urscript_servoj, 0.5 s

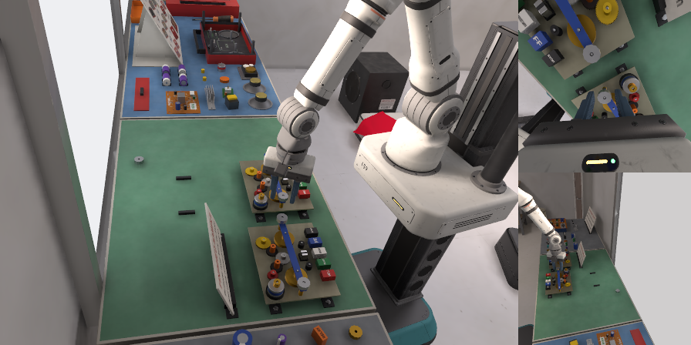R joints -4 24 129 0 27 129, 458 24 65, -1 0 -100, 82 -58 0, 37. Torso joints 531. Base. Camera 852 659 730, -35 -69 -63, -92 37 10
servoj([-0.0613, 0.4206, 2.2485, -0.0046, 0.4784, 2.2540])
rq_move(168)
set_torso([0.531])
set_base([0.000, 0.000, 0.0000])

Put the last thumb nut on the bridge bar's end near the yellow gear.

servoj([-0.0404, 0.3751, 2.2186, -0.0049, 0.5533, 2.1894])
set_base([0.000, 0.000, -0.0001])
